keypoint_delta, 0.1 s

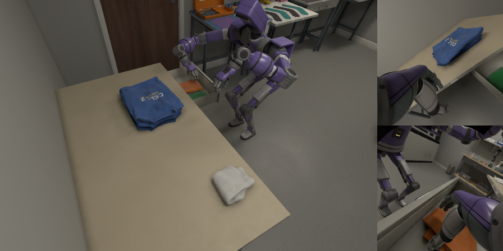R 49 968 1450, 12 99 8, 72 -3 -70, 84, tips 15 -3 125, 21 96 125, 4 96 126, -13 96 121. L 199 764 1027, 0 100 0, 87 0 49, 42, tips 15 -18 124, 21 -75 126, 4 -76 125, -13 -76 122. Base. Camera 1697, 1 73 69, 100 -2 0

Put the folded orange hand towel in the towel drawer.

R498500504491498504500502501t500500500i500500500m500500500r500500500 L500500500504500502496500498t500500500i500500500m500500500r500500500 B500500500
